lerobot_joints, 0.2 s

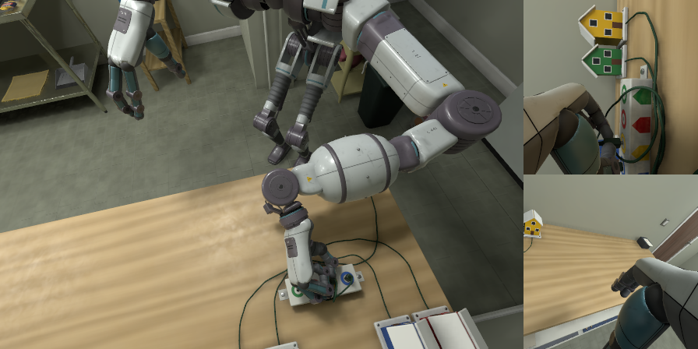R joints 144 30 -79 113 78 -98 81, 661 26 1172, 0 0 -100, 100 0 0, 119, tips 21 -14 152, 30 130 154, 6 130 155. L joints 105 63 -77 106 14 -100 35, 765 549 917, -13 80 -58, -96 -26 -14, 0, tips 23 -43 134, 27 -70 137, 9 -56 78. Torso joints 327. Base. Camera 878 494 1540, -37 -34 -87, -55 83 -9
{"right_j1.pos": 144.5, "right_j2.pos": 30.2, "right_j3.pos": -79.1, "right_j4.pos": 113.1, "right_j5.pos": 77.8, "right_j6.pos": -97.7, "right_j7.pos": 80.7, "right_grip.pos": 100, "right_thumb_x.pos": 21.3, "right_thumb_y.pos": -13.6, "right_thumb_z.pos": 151.9, "right_index_x.pos": 30.0, "right_index_y.pos": 129.6, "right_index_z.pos": 153.6, "right_middle_x.pos": 5.7, "right_middle_y.pos": 130.2, "right_middle_z.pos": 154.5, "left_j1.pos": 105.0, "left_j2.pos": 63.3, "left_j3.pos": -76.5, "left_j4.pos": 106.4, "left_j5.pos": 13.9, "left_j6.pos": -100.2, "left_j7.pos": 35.4, "left_grip.pos": 0, "left_thumb_x.pos": 23.1, "left_thumb_y.pos": -42.9, "left_thumb_z.pos": 133.6, "left_index_x.pos": 26.9, "left_index_y.pos": -69.9, "left_index_z.pos": 137.4, "left_middle_x.pos": 9.2, "left_middle_y.pos": -55.6, "left_middle_z.pos": 78.0, "t1.pos": 327.1, "forward.pos": 0.0, "left.pos": 0.0, "turn_left.pos": 0.0}

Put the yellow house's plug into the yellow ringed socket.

{"right_j1.pos": 144.4, "right_j2.pos": 30.2, "right_j3.pos": -79.2, "right_j4.pos": 113.0, "right_j5.pos": 77.8, "right_j6.pos": -97.7, "right_j7.pos": 80.6, "right_grip.pos": 100, "right_thumb_x.pos": 21.2, "right_thumb_y.pos": -13.5, "right_thumb_z.pos": 151.9, "right_index_x.pos": 30.0, "right_index_y.pos": 129.5, "right_index_z.pos": 153.6, "right_middle_x.pos": 5.7, "right_middle_y.pos": 130.2, "right_middle_z.pos": 154.5, "left_j1.pos": 104.3, "left_j2.pos": 63.5, "left_j3.pos": -76.5, "left_j4.pos": 106.4, "left_j5.pos": 13.4, "left_j6.pos": -99.6, "left_j7.pos": 36.5, "left_grip.pos": 0, "left_thumb_x.pos": 28.6, "left_thumb_y.pos": -72.5, "left_thumb_z.pos": 115.4, "left_index_x.pos": 34.1, "left_index_y.pos": -40.6, "left_index_z.pos": 115.1, "left_middle_x.pos": 9.1, "left_middle_y.pos": -55.6, "left_middle_z.pos": 78.1, "t1.pos": 327.1, "forward.pos": 0.2, "left.pos": 0.0, "turn_left.pos": 0.0}
